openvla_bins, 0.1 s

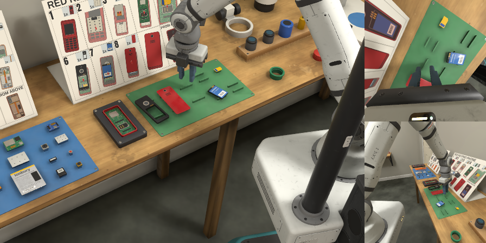R 14 -136 1577, 1 63 77, 93 28 -25, 23. Camera 1886, 6 -70 -72

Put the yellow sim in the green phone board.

139 122 135 129 138 138 53
